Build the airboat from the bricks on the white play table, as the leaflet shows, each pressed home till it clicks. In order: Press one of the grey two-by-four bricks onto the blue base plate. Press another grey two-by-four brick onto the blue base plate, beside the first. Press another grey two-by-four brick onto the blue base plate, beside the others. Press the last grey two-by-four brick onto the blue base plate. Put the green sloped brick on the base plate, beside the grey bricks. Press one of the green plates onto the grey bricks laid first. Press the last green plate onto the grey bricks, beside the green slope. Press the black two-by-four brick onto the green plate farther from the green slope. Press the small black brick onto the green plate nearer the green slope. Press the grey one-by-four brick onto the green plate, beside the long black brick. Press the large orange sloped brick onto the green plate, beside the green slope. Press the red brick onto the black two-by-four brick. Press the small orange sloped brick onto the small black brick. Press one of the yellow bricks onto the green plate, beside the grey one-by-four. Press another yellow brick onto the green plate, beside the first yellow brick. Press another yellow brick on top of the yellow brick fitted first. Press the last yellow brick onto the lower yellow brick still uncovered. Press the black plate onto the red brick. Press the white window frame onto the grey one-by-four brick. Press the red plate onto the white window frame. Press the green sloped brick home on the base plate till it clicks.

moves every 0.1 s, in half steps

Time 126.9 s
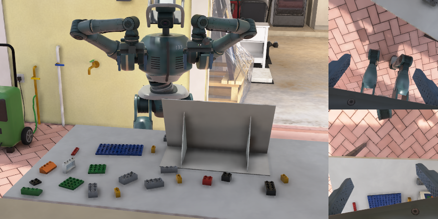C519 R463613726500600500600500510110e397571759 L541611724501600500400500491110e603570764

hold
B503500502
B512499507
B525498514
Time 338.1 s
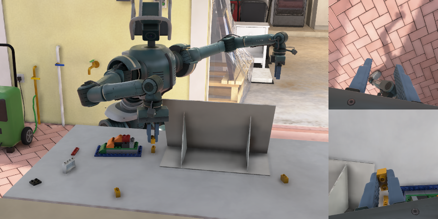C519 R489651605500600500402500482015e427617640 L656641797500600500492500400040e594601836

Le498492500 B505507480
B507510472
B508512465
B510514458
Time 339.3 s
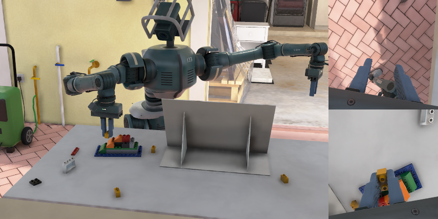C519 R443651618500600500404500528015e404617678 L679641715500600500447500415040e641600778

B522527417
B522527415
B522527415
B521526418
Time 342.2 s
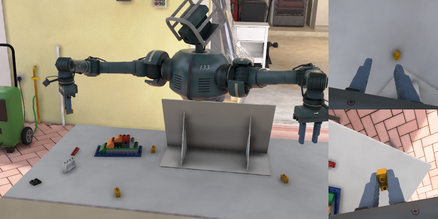C519 R394651684500600500455500589015e410617754 L626641578500600500402500480040e645600649

E626500
E602500
E568500
hold
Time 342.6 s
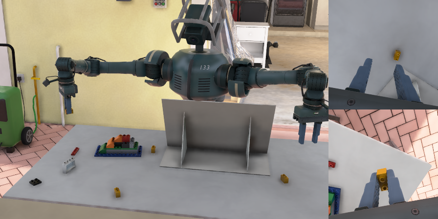C519 R394651684500600500455500589015e410617754 L626641578500600500402500480040e645600649

hold
hold
hold
hold
hold
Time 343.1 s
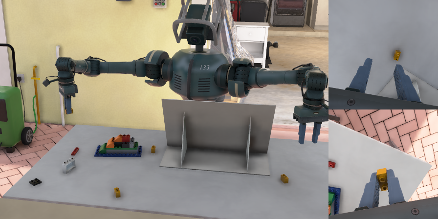C519 R394651684500600500455500589015e410617754 L626641578500600500402500480040e645600649

R521500488500504500500
R546500473500508500500 L498504501
R568500459500510500500 L493522498
R584500449500512500500 L486542496
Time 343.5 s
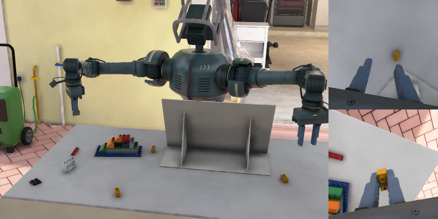C519 R405651678499600500460499592015e410617750 L625644578500600500402500480040e646601649

R591500446500514500500 L476562498
R593500446499516498500 L466578501500500500489
R593500446499516498500 L460584506
R593500444500514500500e511492435 L457580511500498500500
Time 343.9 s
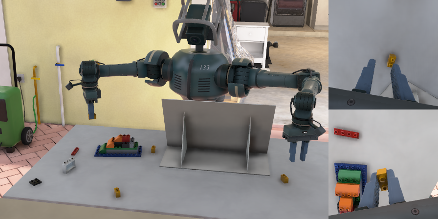C519 R425651666500600500471500596015e412618738 L618660579500600500402501480029e646605648

R593500444500514500500e514482431 L460566518
R593498446500516500500e520482431 L464552523
R592500448500516500500 L473534520
R591500446499514498500e530486428 L482522515
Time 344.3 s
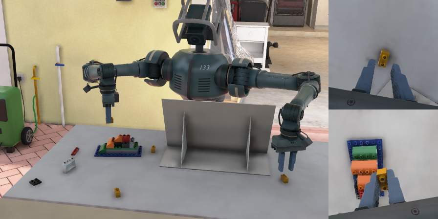C519 R445651654499600501482499598015e416615722 L611670583501600500402501480029e646608648

R591500446497514499500e533478431 L490510508
R591502446498516501500e542482426
R591512446500516500500e545494429 L500500500500502500500
R588522448500514500500
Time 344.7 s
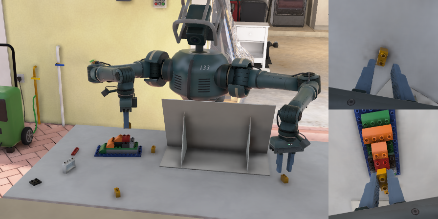C519 R462652644500600501492499600015e425612707 L610672583500600500402501480029e646608648

R568536459497514499500
R546552473497512499500
R521550488
R508538497500502500500
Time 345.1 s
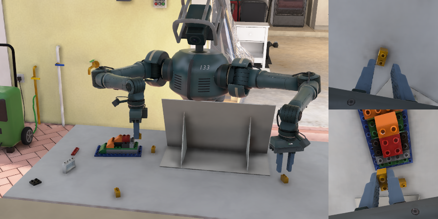C519 R473661638500600500500500600015e431616699 L610671583500600500402500480029e646608648

R500520500
hold
R500500500
hold
R500502500
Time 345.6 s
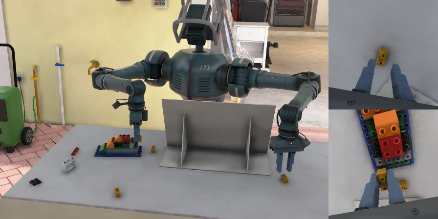C519 R473664638500600500500500600015e431617699 L610671583500600500402500480029e646608648

R499508498498500501500
R499514498496500501500
R500518500
R498518501
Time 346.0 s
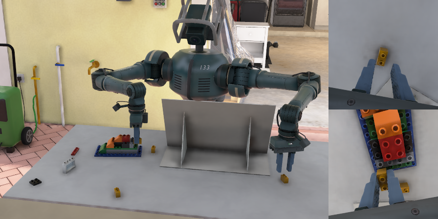C519 R473666638499600498500502600015e430618699 L610671583500600500402500480029e646608648

R498518501
R497516499
R500514500
R500512500
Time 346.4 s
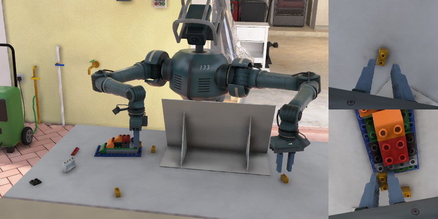C519 R472670637499600498500502600015e430620699 L610671583500600500402500480029e646608648

R500514500
R500514500
R500506500
R500498500
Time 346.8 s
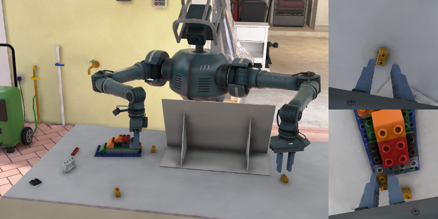C519 R472671637499600498500502600015e430621699 L610671583500600500402500480029e646608648

hold
R500496500
hold
hold
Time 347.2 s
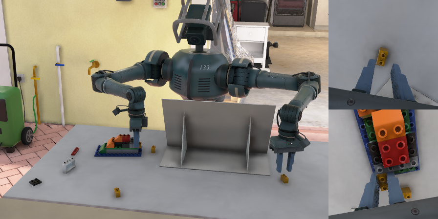C519 R472671637499600498500502600015e430620699 L610671583500600500402500480029e646608648

hold
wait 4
R498500501 L503496501514500504500
R498502501500500500510 L503490501528500507500
R500502500500500500509 L501492497532500508500
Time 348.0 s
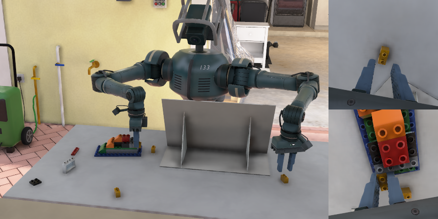C519 R472671638499600498500502600017e430620700 L610670584498599510402500480029e643607645

L502496495534500505500
L503504497534500505500
R500498500 L500508500532500506500
R500478500 L498506501519500506500
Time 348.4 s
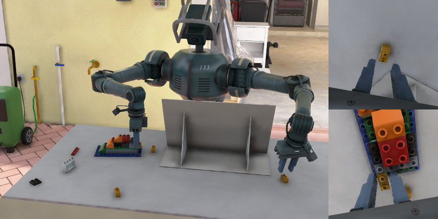C519 R472671638499600498500502600024e430620700 L611670583494595531402500480029e631609637

R499454504
R502438523
R500436542 L502500499499500498500
R501456570502500499500
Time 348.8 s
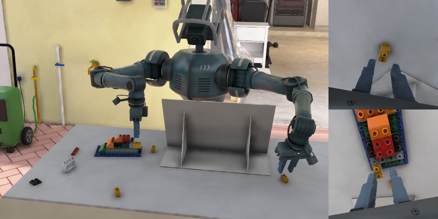C519 R472659642499600498500502600024e428615702 L610671583492593537402500480029e630609636

R502482590
R500502591
R500512578504500499500
R502518554
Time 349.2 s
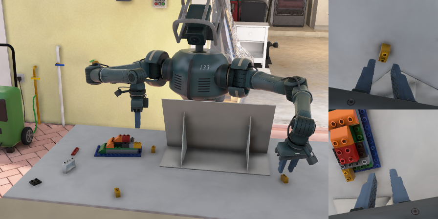C519 R473658660500600499500501600024e421615713 L611671583493593537402500480029e630609636

R502522531
R500516513
R499506504
hold
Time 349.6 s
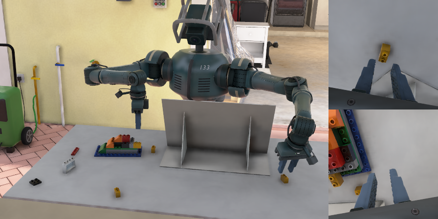C519 R473661665500600500500500600024e419617715 L611671583493593536402500480029e630609636

hold
R500484500 L501524502500502500500
R500468500 L501544504500504500500
R502464499 L503540503e497508497
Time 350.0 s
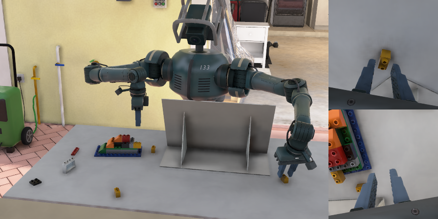C519 R473658665500600500500500600024e419616715 L611675583493593537402500482029e630611635

R500470500 L501524502
R500482500 L497510499
hold
hold
L500500500500500500471
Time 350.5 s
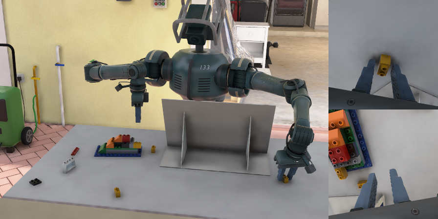C519 R473654665500600500500500600024e420614715 L611679583493593537402500482029e629612635

hold
hold
hold
hold
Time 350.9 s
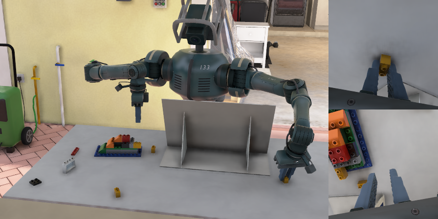C519 R473654665500600500500500600024e420614715 L611679583493593537402500482015e629612635

hold
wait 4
L503498503
L508488516499496504500
L515474535500492511500
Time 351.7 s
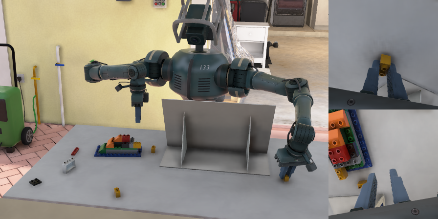C519 R473654665500600500500500600024e420614715 L611678585492593536402499481015e631611637

L525458553495488517500
L531446563492486520500
L535442568491486518500
L535442570490486514500
